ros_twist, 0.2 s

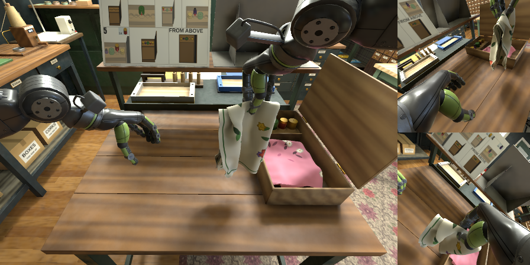R 472 -107 317, 0 0 -100, 98 18 0, 0, tips 15 31 123, 21 46 124, 8 46 125, -13 47 122, -28 49 109. L 438 145 206, -16 -33 -93, -88 47 -1, 66, tips 15 -6 125, 21 -87 125, 4 -87 125, -12 -88 121, -27 -90 109. Base. Head 0 40. Camera 107 12 541, 76 -1 -65, 0 -100 1

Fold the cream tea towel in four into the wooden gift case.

right_twist: {linear: {x: 0.000, y: 0.000, z: 0.000}, angular: {x: 0.00, y: 0.00, z: 0.00}}
right_gripper: {position: 0.000}
right_thumb: {thumb_x: 0.000, thumb_y: 0.000, thumb_z: 0.000}
right_index: {index_x: 0.000, index_y: 0.000, index_z: 0.000}
right_middle: {middle_x: 0.000, middle_y: 0.000, middle_z: 0.000}
right_ring: {ring_x: 0.000, ring_y: 0.000, ring_z: 0.000}
right_little: {little_x: 0.000, little_y: 0.000, little_z: 0.000}
left_twist: {linear: {x: 0.000, y: 0.000, z: 0.000}, angular: {x: 0.00, y: 0.00, z: 0.00}}
left_gripper: {position: 0.066}
left_thumb: {thumb_x: 0.000, thumb_y: 0.000, thumb_z: 0.000}
left_index: {index_x: 0.000, index_y: 0.000, index_z: 0.000}
left_middle: {middle_x: 0.000, middle_y: 0.000, middle_z: 0.000}
left_ring: {ring_x: 0.000, ring_y: 0.000, ring_z: 0.000}
left_little: {little_x: 0.000, little_y: 0.000, little_z: 0.000}
cmd_vel: {linear: {x: 0.000, y: 0.000}, angular: {z: 0.00}}
head: {pan: 0.00, tilt: 0.00}
